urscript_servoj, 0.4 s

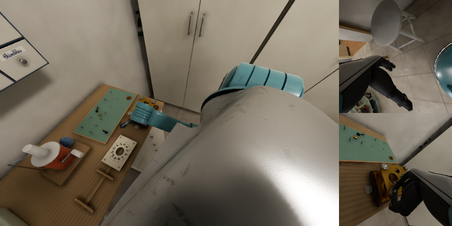R joints 3 12 -18 126 -22 -99 54, 397 -248 831, 0 1 -100, 75 -66 -1, 8, tips 14 31 107, 18 61 108, 6 45 63. L joints -17 37 -34 102 7 -83 80, 103 306 611, -63 -10 -77, -52 -69 51, 96, tips 15 12 123, 21 -106 124, 4 -106 125. Torso joints 319. Base. Camera 103 -59 1362, 31 -46 -83, -83 -56 0
servoj([0.0583, 0.2045, -0.3126, 2.1922, -0.3813, -1.7296, 0.9476]) # right
rq_move(235) # right
set_thumb([0.014, 0.031, 0.107]) # right
set_index([0.018, 0.061, 0.108]) # right
set_middle([0.006, 0.045, 0.063]) # right
servoj([-0.2974, 0.6385, -0.6000, 1.7747, 0.1259, -1.4507, 1.4007]) # left
rq_move(0) # left
set_thumb([0.015, 0.012, 0.123]) # left
set_index([0.021, -0.106, 0.124]) # left
set_middle([0.004, -0.106, 0.125]) # left
set_torso([0.319])
set_base([0.000, 0.000, 0.0000])

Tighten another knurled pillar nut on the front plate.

servoj([0.0792, 0.1918, -0.3286, 2.1666, -0.4085, -1.7506, 0.9776]) # right
rq_move(255) # right
set_thumb([0.025, 0.051, 0.095]) # right
set_index([0.021, 0.045, 0.099]) # right
servoj([-0.2940, 0.6380, -0.5994, 1.7702, 0.1295, -1.4497, 1.3972]) # left
set_base([0.000, 0.000, -0.0003])
